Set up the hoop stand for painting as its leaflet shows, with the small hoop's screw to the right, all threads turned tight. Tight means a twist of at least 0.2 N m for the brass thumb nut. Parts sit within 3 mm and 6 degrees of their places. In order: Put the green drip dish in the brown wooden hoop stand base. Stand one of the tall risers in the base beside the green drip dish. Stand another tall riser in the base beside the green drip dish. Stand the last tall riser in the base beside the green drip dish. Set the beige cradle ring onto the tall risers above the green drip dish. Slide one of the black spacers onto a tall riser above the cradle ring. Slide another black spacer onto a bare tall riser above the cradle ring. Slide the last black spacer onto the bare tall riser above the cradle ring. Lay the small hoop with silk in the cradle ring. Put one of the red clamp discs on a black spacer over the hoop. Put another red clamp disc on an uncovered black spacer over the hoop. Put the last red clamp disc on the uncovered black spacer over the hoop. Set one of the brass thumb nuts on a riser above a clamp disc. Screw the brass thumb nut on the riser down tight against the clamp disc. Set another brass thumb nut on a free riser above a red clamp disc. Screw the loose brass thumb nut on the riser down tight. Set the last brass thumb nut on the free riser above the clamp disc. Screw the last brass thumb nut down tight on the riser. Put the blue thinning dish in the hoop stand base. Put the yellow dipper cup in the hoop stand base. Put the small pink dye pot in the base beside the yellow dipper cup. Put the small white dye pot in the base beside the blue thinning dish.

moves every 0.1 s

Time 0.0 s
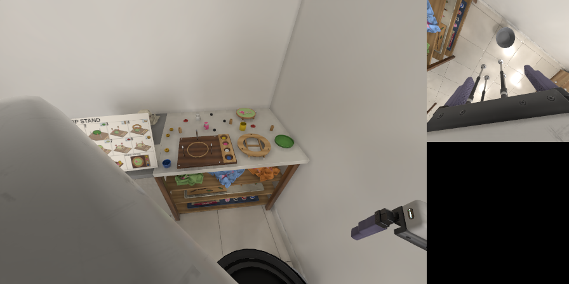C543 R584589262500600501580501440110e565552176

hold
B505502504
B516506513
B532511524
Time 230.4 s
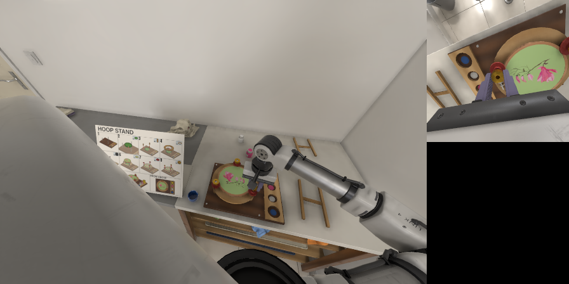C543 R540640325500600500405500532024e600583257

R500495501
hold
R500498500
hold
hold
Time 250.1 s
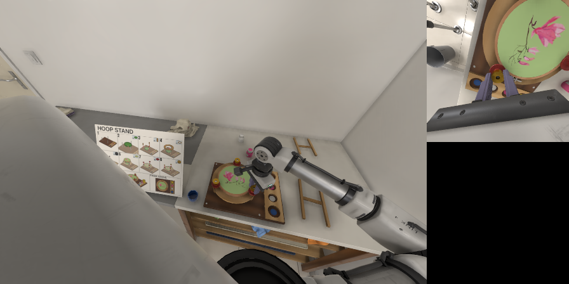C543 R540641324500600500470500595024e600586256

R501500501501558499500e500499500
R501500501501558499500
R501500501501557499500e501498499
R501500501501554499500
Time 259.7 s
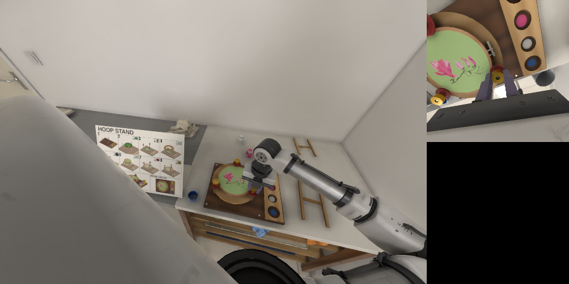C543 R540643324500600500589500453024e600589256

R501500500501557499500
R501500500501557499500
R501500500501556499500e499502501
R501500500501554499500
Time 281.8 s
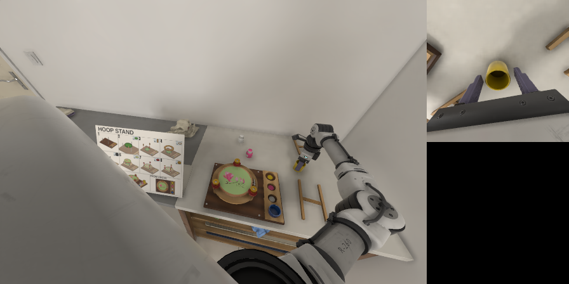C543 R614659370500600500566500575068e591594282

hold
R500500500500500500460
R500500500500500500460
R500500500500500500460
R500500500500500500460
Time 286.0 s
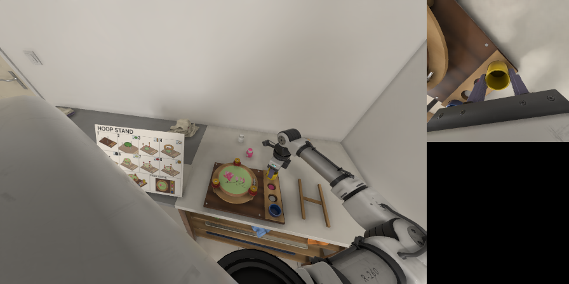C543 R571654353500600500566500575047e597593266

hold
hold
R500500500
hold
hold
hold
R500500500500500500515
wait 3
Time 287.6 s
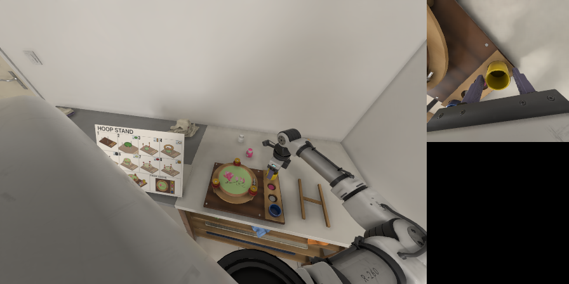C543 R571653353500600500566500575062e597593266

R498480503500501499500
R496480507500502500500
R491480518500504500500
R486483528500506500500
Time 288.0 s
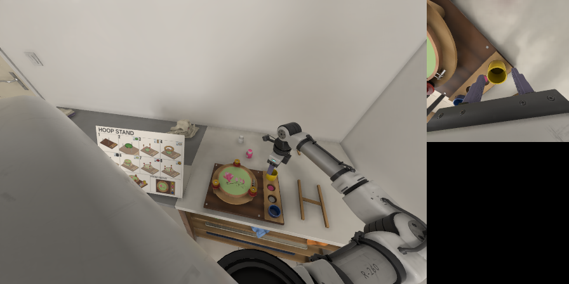C543 R569647356500600500569500573058e596590270

R480488539500507500500e485492541
R478492546500508500500e480493546
R475495549500508500500e475494550
R475498549501508500500e473497546
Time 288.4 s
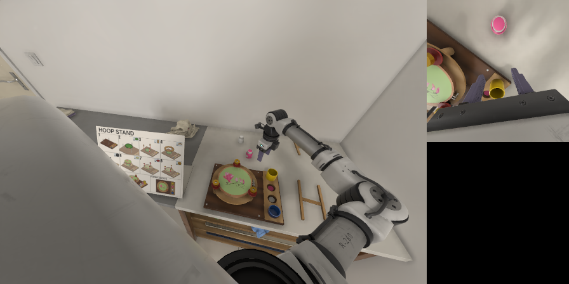C543 R560643373500600499576500565058e589588288

R477502546501508500500e471499544
R480505542501507500500e471501539
R484511532500506499500e475504530
R490515521501505499500e484506517
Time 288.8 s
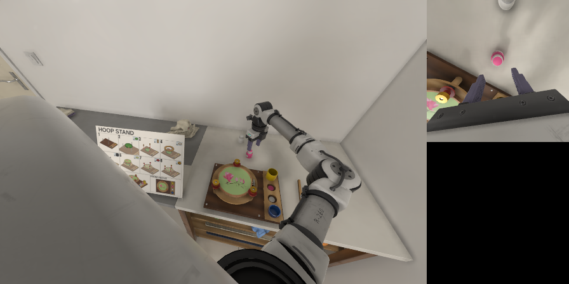C543 R552645390500600499582500557058e577587303

R495516510
R499514504
R500509500
hold
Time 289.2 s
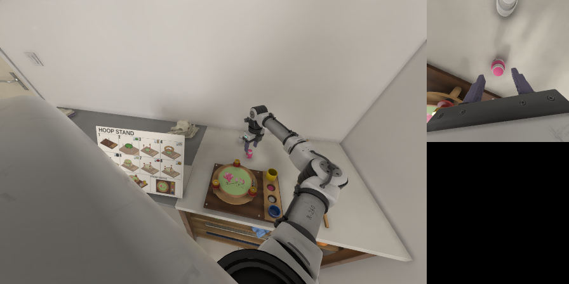C543 R550651392501600500583500555058e575591305

hold
R500500500
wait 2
R500505500
R500510501
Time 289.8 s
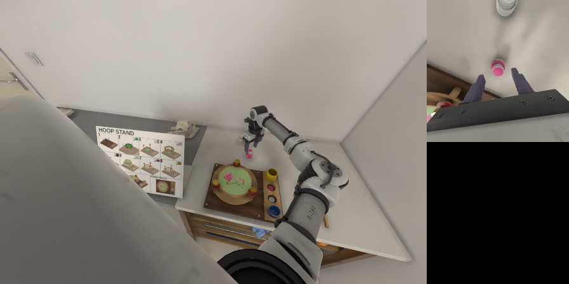C543 R550651392501600500583499555058e575591305

R500516501
R500519501
R500519500
R500517500
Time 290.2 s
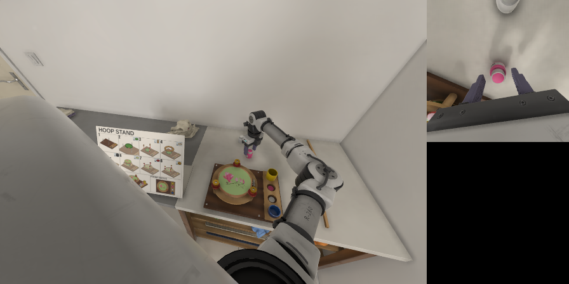C543 R550658393501600500583499555058e574595305

R500513500
R500509500
R500504500
hold
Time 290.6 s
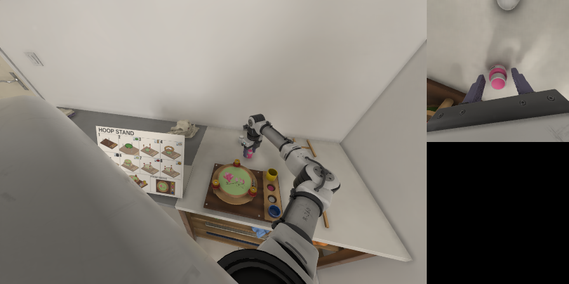C543 R550662393501600500583499555058e574597305

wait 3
R500500500500500501460
R500500500500500501460
R500500500500500500460
R500500500
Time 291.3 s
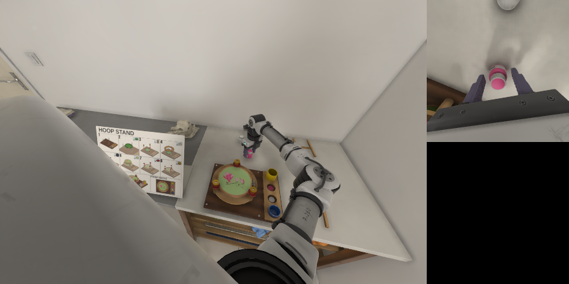C543 R550662393500600500583500555049e574597305

R500500500500500500460
R500500500500500500463
hold
hold
R500496500e501494501
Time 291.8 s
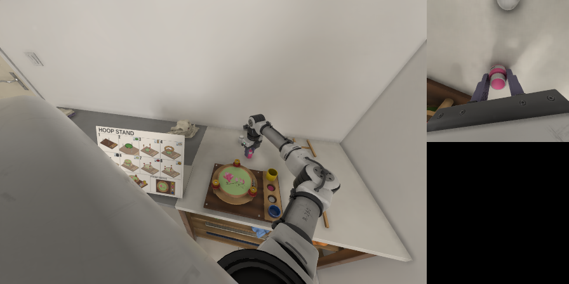C543 R550662393500600500583500555036e574597305

R500488500
R501479497
R502473492
R506471482
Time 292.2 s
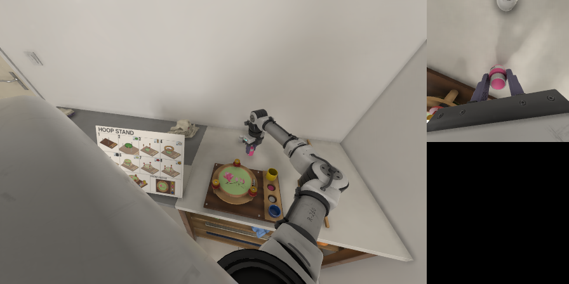C543 R551653391500600500583499555036e576593304

R509471472
R512475462e527487467
R513478456
R514481452
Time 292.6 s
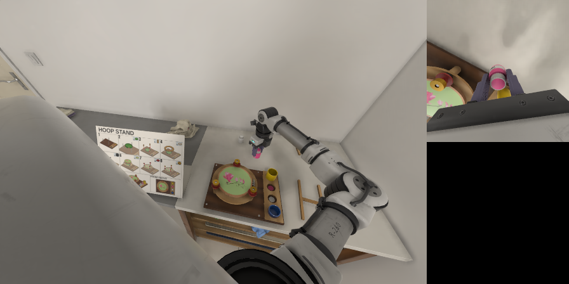C543 R555644378501600501583499555036e586588292

R515485449
R515488448e522497455
R515492449e520496452
R514496452e516499454
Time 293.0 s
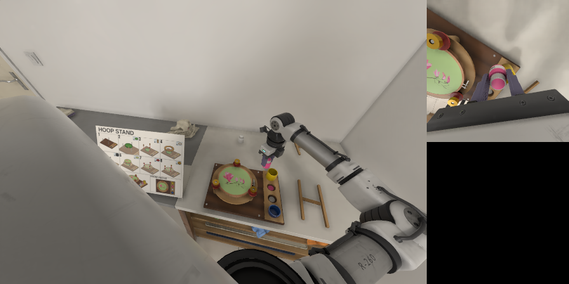C543 R561639358500600501583499555036e596587273

R514502456e512502458
R511509464498500501500
R509516471
R506522479499500500500
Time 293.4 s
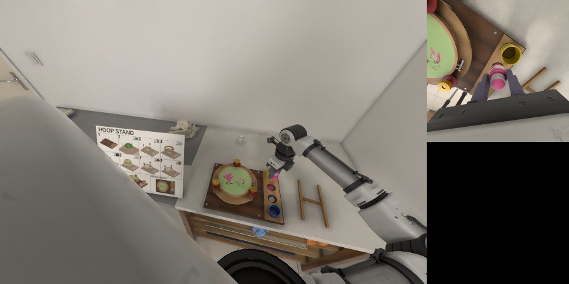C543 R567643341500600500583500555036e600589258

R504527485
R502527492
R501522497
R501513499
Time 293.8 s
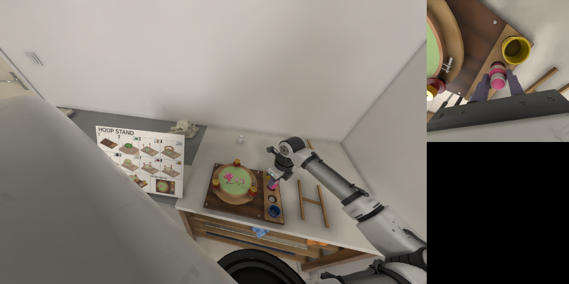C543 R568652338500600500583500555036e600595254

R500505500
hold
hold
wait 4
R500501500
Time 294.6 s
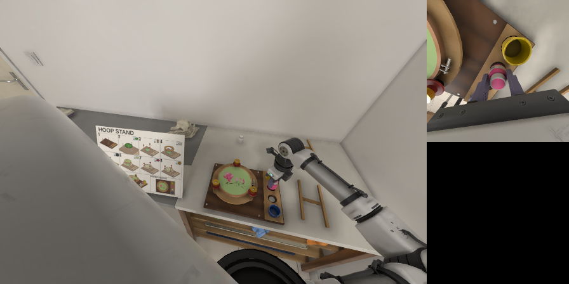C543 R568653338500600500583500555036e600595254

R500501501e500498501
R500503501e500499501
R500504500e500499500
R500506500
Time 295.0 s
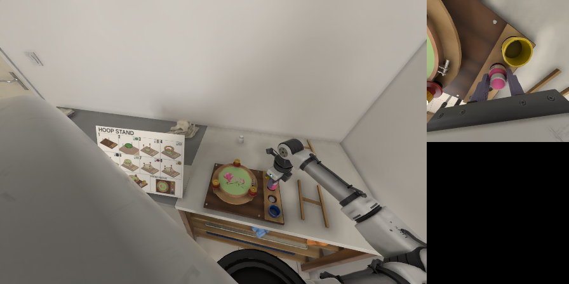C543 R568655338500600500583500555036e600595254

R500505500
R500506500
R500505500
R500505500
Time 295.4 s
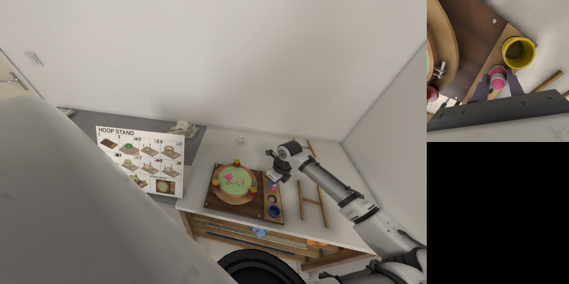C543 R568657339500600500583500555036e599596254

R500505500
R500505500
hold
hold
R500500500
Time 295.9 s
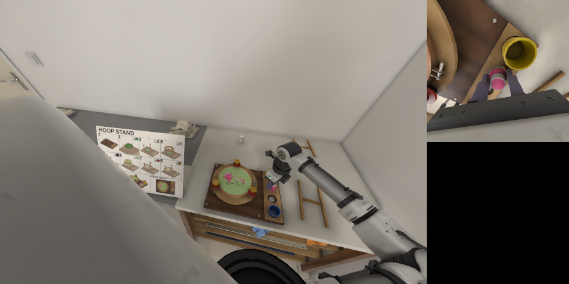C543 R568658339500600500583500555036e599597254

hold
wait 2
R500500500500500500516
hold
hold
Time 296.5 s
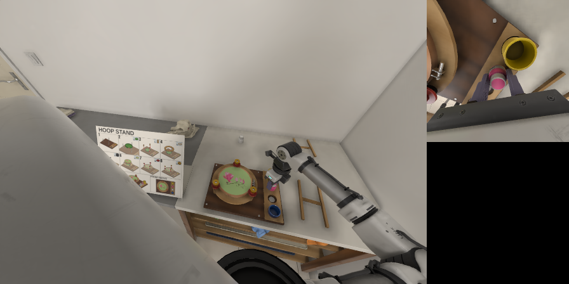C543 R567658339500600500583500555036e599597254

hold
hold
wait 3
R500494500
R500486500500500500505
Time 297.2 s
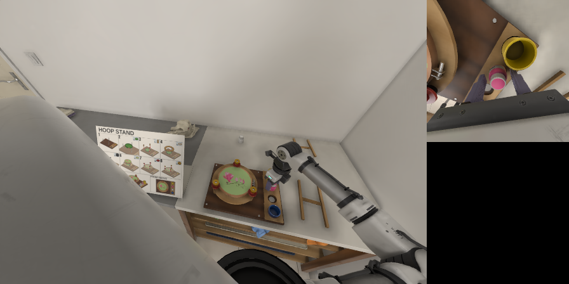C543 R567657339500600500583500555052e599597254

R500477501
R499473502
R497475510
R493479519
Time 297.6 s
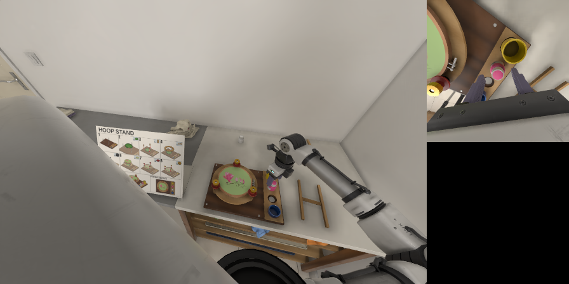C543 R567648340500600500583500555057e600593256

R489483532e495487533
R486486542
R485489548
R483491550
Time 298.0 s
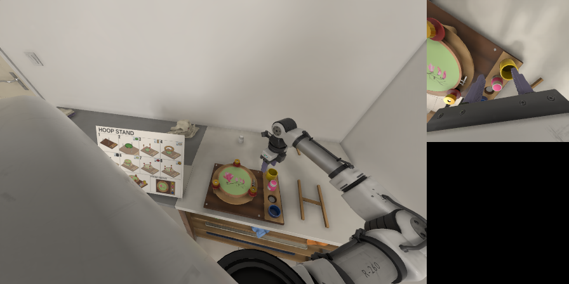C543 R562642355500600499583500555057e596589272

R483493550
R483493550501500500500e478493545
R485494546e478493539
R488495539e479492534
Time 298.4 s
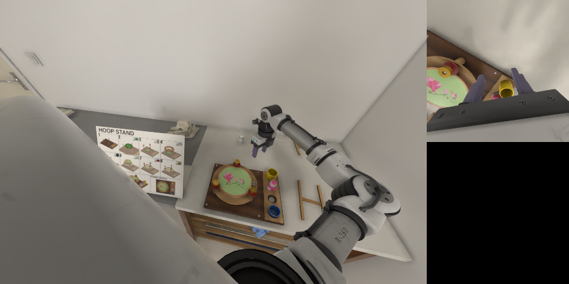C543 R555639375500600499583501555057e587587290

R491497528
R495498518
R498498508
hold
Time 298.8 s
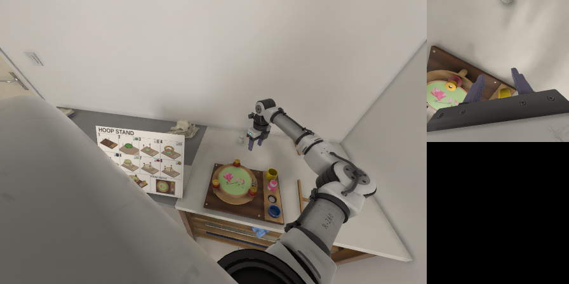C543 R552638383500600499583500555057e582585298

R500500500
hold
hold
B502503500
B508510500
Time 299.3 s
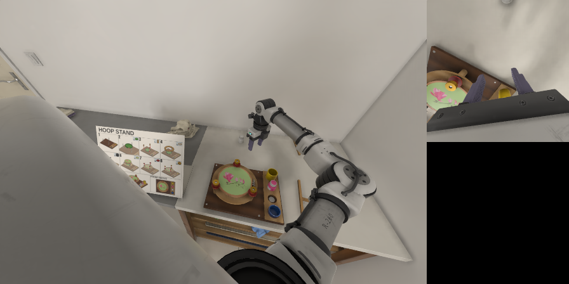C543 R552638383500600500583500555057e582585298

B517520500
B523528500
B525531500
B521527500
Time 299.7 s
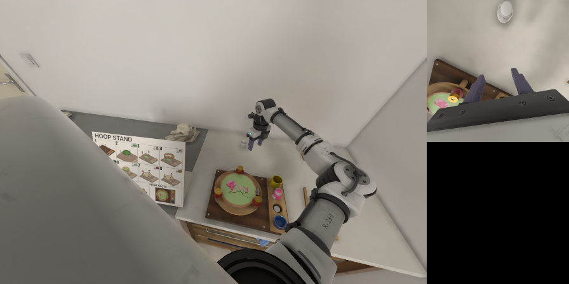C543 R552638383500600500583500555057e582585297

B514518500
hold
hold
hold
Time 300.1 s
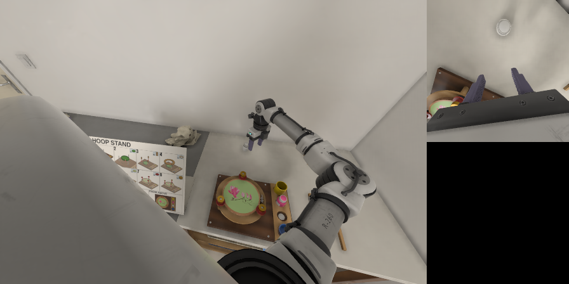C543 R552638383500600500583500555057e582585298

hold
hold
hold
hold
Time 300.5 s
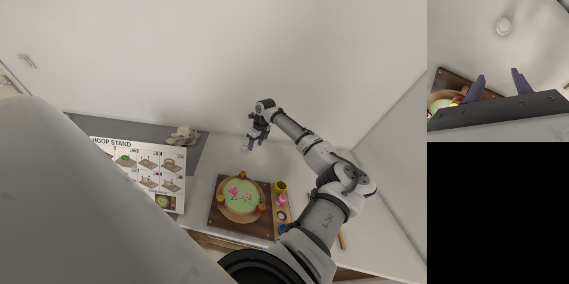C543 R552638383500600500583500555057e582585298

R498501509
R496503520
R492507534
R491510542
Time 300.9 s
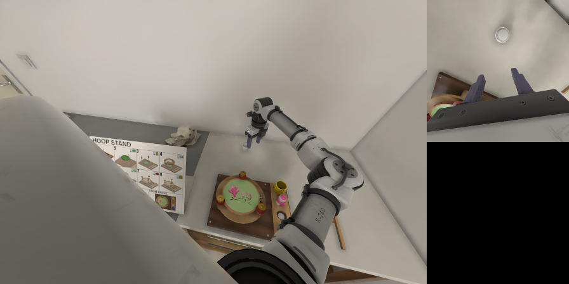C543 R551639390500600499583500555057e577585304

R491512541
R493513534
R495515524
R497516516
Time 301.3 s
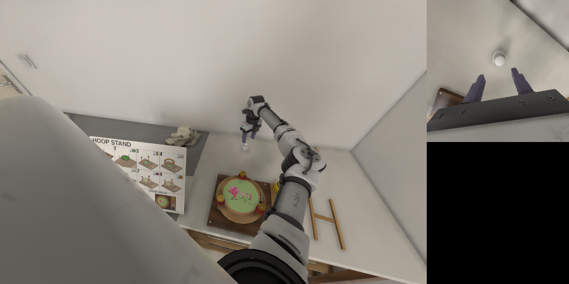C543 R547645404500600499583501555057e563587315

R499516509
R500514504
R500509501e500501499
hold
